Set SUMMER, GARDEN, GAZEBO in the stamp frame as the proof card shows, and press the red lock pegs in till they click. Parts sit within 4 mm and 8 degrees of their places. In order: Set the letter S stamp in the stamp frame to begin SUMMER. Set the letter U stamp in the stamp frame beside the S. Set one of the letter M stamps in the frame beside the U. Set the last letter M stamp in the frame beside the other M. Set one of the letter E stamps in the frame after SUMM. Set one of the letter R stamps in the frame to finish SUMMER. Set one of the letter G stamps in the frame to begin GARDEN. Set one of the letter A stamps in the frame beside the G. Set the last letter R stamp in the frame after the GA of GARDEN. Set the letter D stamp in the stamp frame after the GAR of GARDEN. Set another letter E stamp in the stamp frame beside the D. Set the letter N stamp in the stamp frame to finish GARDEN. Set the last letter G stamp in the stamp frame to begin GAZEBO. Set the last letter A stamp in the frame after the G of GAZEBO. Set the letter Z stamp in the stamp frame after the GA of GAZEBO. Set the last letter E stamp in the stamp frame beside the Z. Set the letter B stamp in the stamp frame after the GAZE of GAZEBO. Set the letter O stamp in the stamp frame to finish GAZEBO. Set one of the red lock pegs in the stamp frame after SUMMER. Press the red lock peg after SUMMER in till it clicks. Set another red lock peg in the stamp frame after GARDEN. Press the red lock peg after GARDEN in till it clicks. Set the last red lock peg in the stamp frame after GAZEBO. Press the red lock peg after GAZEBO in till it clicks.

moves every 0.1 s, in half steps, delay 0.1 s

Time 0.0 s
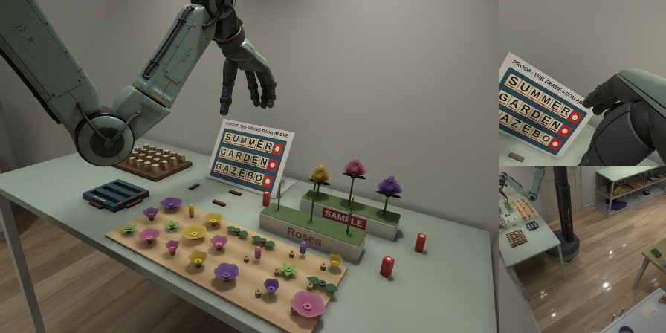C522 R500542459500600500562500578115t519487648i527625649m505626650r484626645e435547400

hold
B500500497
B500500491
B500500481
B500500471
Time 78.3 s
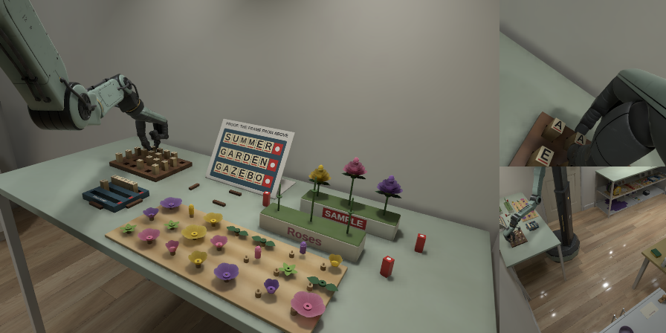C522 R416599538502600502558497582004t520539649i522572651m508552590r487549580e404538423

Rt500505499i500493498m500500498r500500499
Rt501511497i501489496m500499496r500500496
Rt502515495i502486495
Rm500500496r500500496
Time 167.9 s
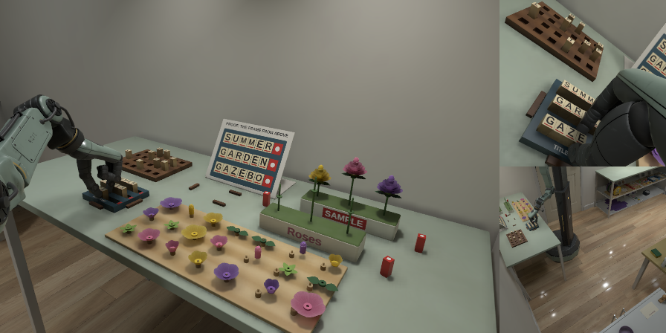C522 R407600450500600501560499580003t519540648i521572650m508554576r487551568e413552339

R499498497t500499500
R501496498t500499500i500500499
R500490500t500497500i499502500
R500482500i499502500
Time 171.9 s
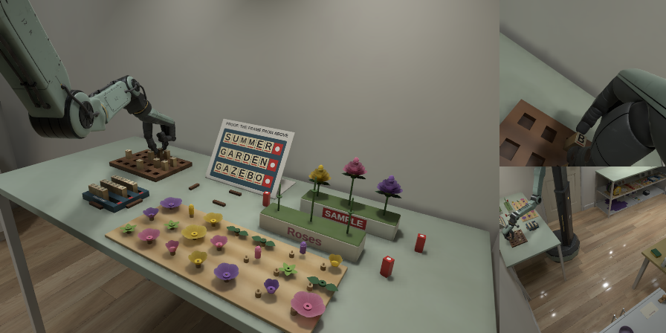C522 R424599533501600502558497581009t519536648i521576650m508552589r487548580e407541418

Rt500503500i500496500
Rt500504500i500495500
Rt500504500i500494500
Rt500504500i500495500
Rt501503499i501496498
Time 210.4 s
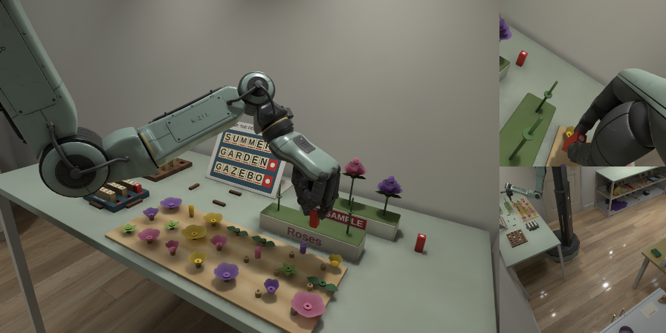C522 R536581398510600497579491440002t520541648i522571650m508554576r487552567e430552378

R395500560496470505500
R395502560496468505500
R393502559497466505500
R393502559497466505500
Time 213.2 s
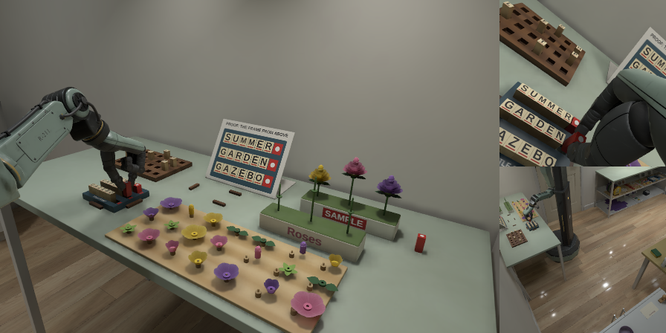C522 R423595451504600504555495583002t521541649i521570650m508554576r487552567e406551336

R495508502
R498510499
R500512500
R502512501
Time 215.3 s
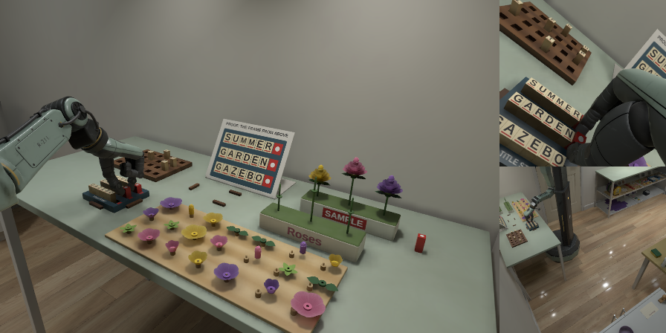C522 R422599451505600504554494584005t521539649i521572651m508554576r487552567e406551335

Rt500499500i500501500
Rt500496500i499504500
Rt500496499i499505499
Rt500498500m500500502r500499502
Rm500499503r500498504
Rm500500502r500499503
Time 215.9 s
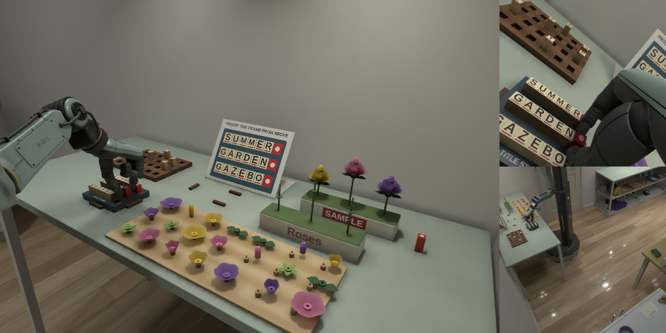C522 R422599451505600504554494584010t520535649i521575649m508554577r487551568e406551335

Ri500502501m500499502
hold
hold
R500498500i499502501
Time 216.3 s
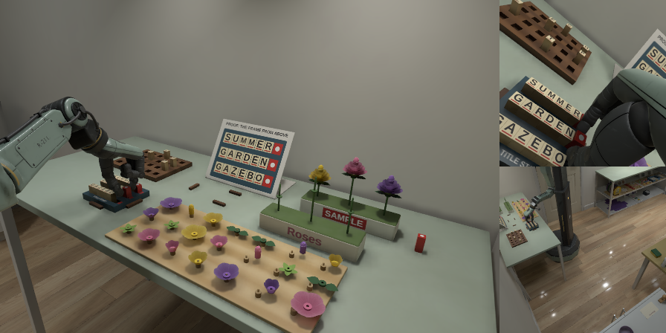C522 R422599451505600504554494584010t520536649i521576650m508553579r487550570e406551335

R500492500
R500484500
R500478500
R503478499499502502500i500499499m500500503r500499503
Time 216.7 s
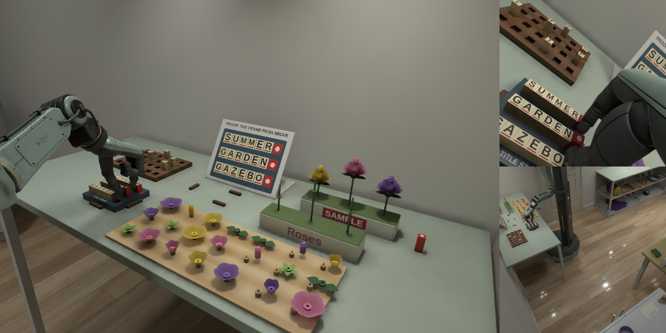C522 R422596451505600504554494584011t520536649i520578651m508553580r487550570e406551335

R508482497497508505500t499500500i500498499m500500506r500499506
R509488495495510506500m500500506r500499506
R505494498i500499500m500500506r500499505
Rm500500503r500499503
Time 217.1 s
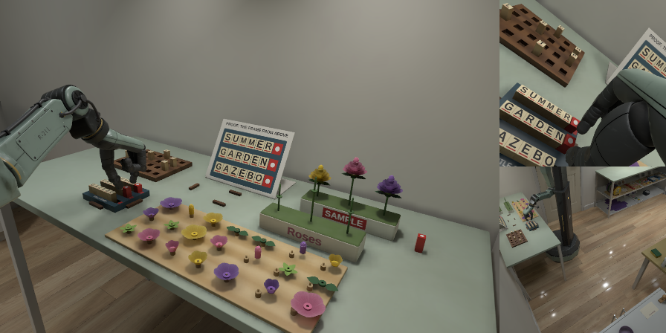C522 R423593450502600502558497582010t520536649i521577650m508552585r487549576e405551337

Rm500500503
Rr500500501
R503500503r500500501
R507498514
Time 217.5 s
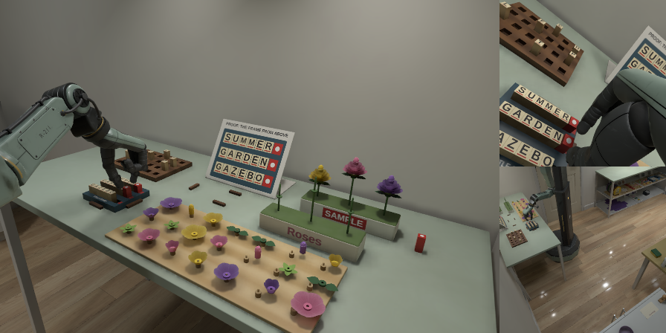C522 R424593450502600502558498581010t520536649i521577650m508552589r487548579e405552338

R511498523
R512498526
R509500519
R503506508
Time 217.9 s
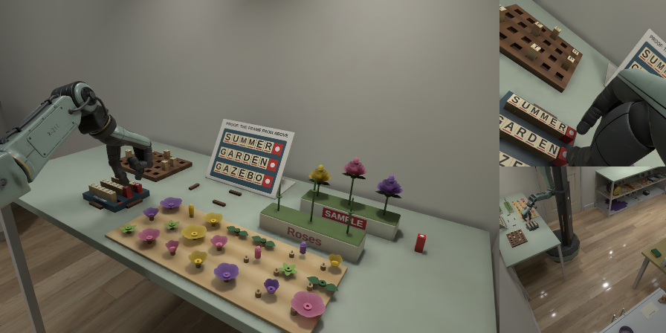C522 R426592455502600502558498581010t520536649i521577650m508552589r487548580e405553342

R501510503
R500512500
R500514500
R501516498
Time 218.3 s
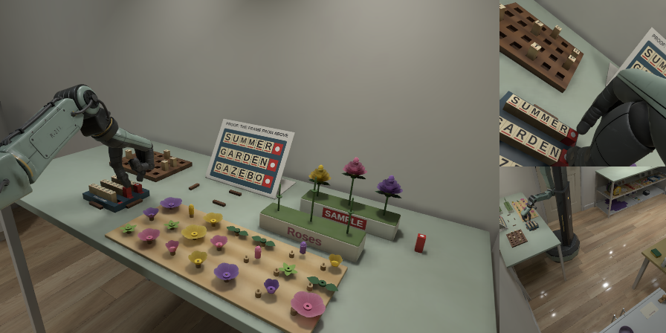C522 R426594456502600502558498581009t520536649i521577650m508552589r487548580e405553343

R501520498500500500500
R501524498
R501526498
R501522498
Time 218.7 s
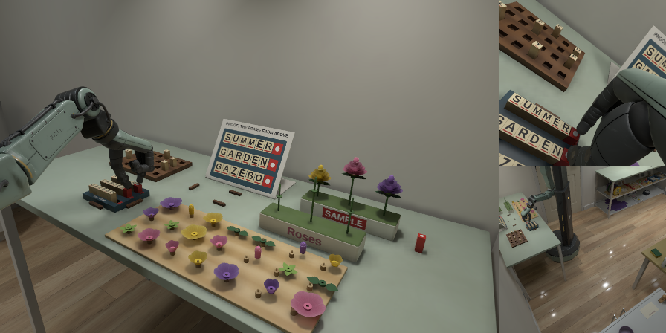C522 R426596456501600502558498581008t519537648i521576650m508552589r487548580e404553343

Rt501498501
hold
hold
R501506498t501497501
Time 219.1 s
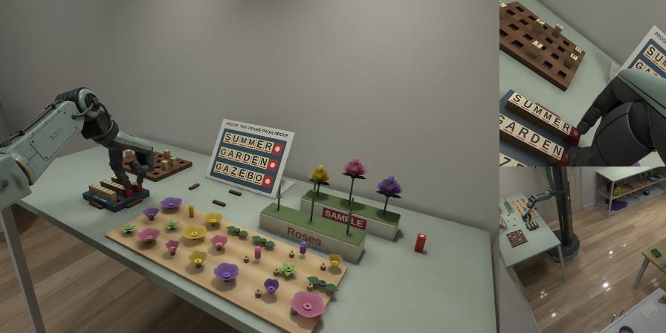C522 R426596456501600502558498581009t518537648i521577650m508552589r487548580e404553343

R501496498t502497501
R500484500
R503474499t501499500
R524470496499498502500t500501500
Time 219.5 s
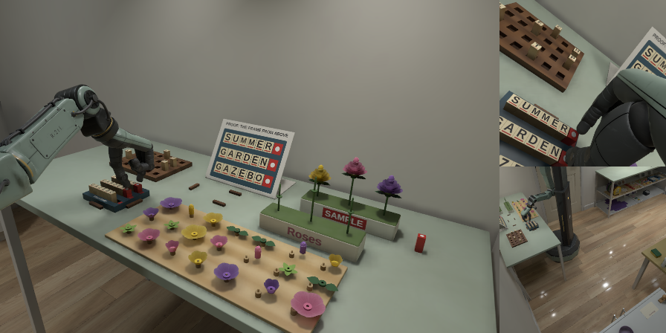C522 R426594456501600502558498581011t520534649i521577650m508552589r487548580e405553343

R549468494496498505500
R575470491493502501500
R596472487495506497500
R611474483495508496500
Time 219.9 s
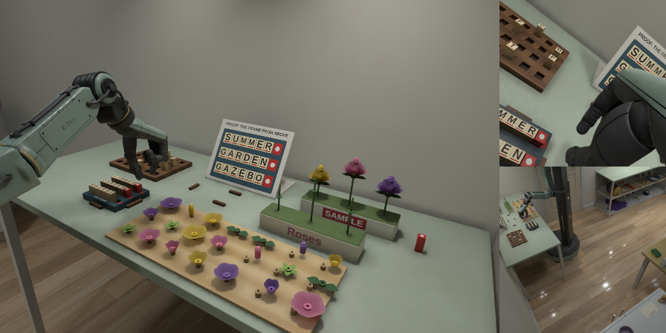C522 R439587454500600499558501581010t520535649i521577650m508552589r487548580e401554347

R617474479494510493500
R621474477495510491500
R621476477498510490500
R619478476498510490500
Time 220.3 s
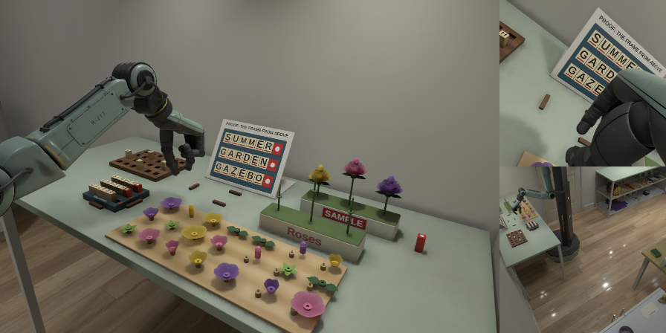C522 R465581449504600496564501577010t520535649i521577650m508552589r487548580e401555358

R618476473496508489500
R619478471496508489500
R619478471498506490500
R617478471498504490500
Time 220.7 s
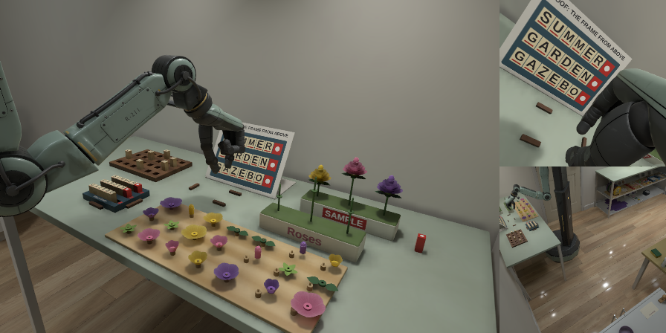C522 R495576442510599494568498573010t520535649i521577650m508552589r487548580e412555371

R619480467498504490500
R620482465498504490500
R618482464498502490500
R616482463497500492500
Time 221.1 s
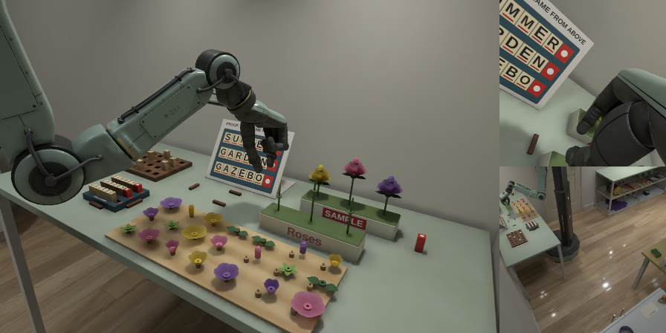C522 R521571434516598492570495572010t520535649i521577650m508552589r487548580e426553377

R615484461497500492500
R614486458495500491500
R615488456495498491500
R615488456497496492500
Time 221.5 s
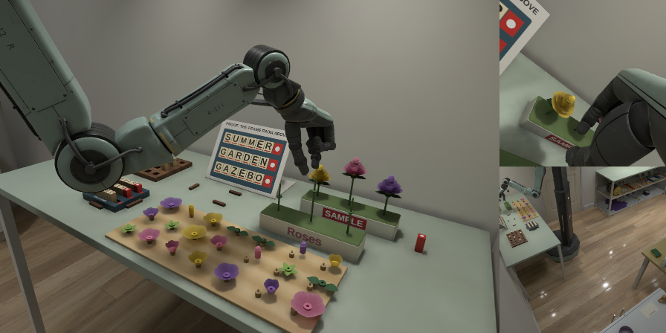C522 R547568425521597490568493573010t520535649i521577650m508552589r487548580e443548379

R614490454496496494500
R616494454496494494500
R614496458496494494500
R606498461496492494500
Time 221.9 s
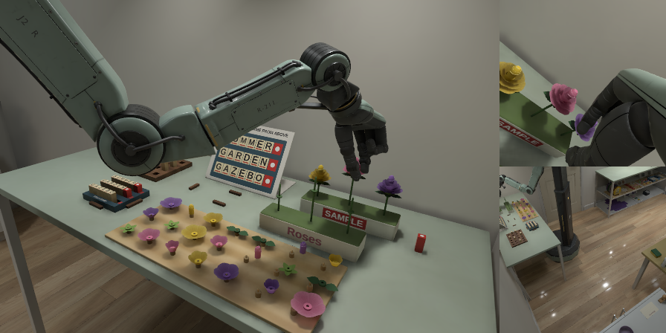C522 R572567415524596488565493576010t520535649i521577650m508552589r487548580e462538378

R601500463496490494500
R589504469497490497500
R575504475496490498500
R567506478496490498500
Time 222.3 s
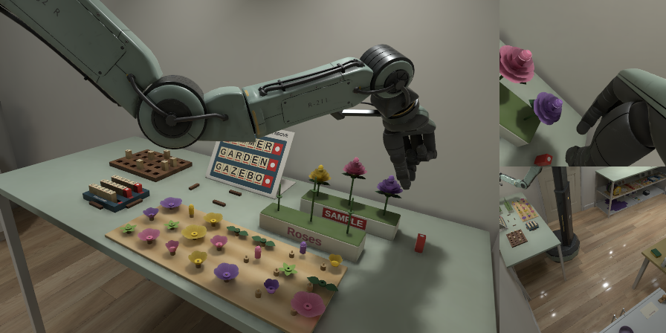C522 R591567407527596487560494580010t520535649i521577650m508552589r487548580e475528376

R553508485497490501500
R540510490498488504500
R523508498500488504500
R511506501501492503500
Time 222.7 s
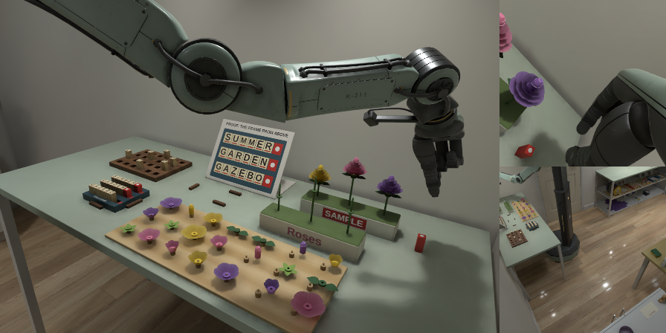C522 R602569404526596488553497585010t520535649i521577650m508552589r487548580e488514374

hold
hold
hold
R500500500
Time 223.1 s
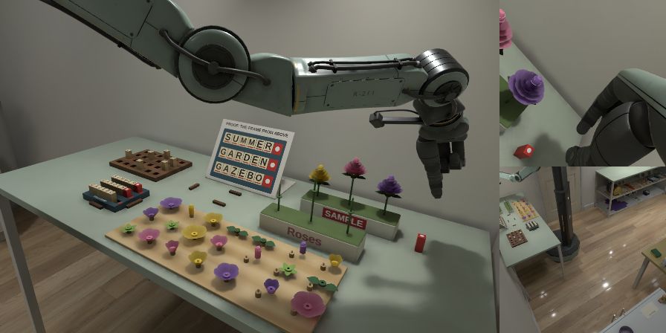C522 R602569404525596489551497586010t520535649i521577650m508552589r487548580e491510374

hold
R500508500e502506501
R500522500e502520501
R500538500e502532501
R500550500e502536501
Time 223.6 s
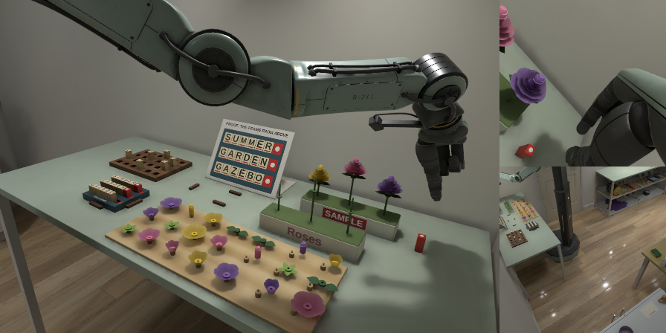C522 R602572404525596489551497586010t520535649i521577650m508552589r487548580e491512374

R500546500e502536501
R500534500e502536501
R500530500e502536501
R500534500e502536501
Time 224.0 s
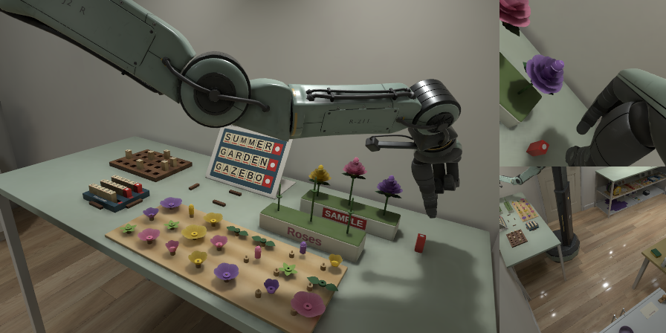C522 R602581404525596489551497586010t520535649i521577650m508552589r487548580e491520374

R500538500e502536501
R500536500e502536501
R500534500e500536500
R498530499e500536500
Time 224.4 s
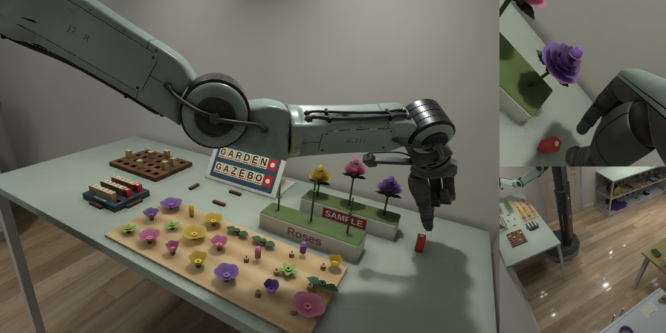C522 R603590404525596489551497586010t520535649i521577650m508552589r487548580e491530374

R500520500e500534500
Re502520501
R500500500
hold
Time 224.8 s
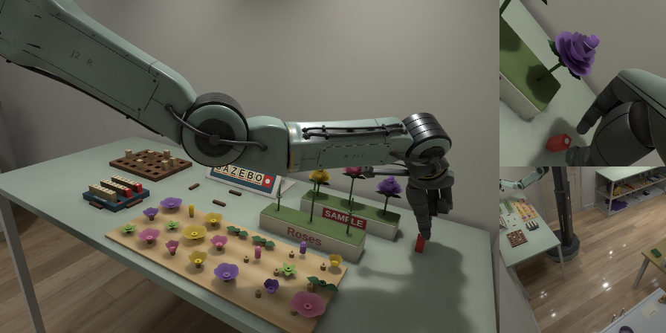C522 R603594404525596488551497586010t520535649i521577650m508552589r487548580e491535374

hold
hold
R497512501499498502500
R494522504
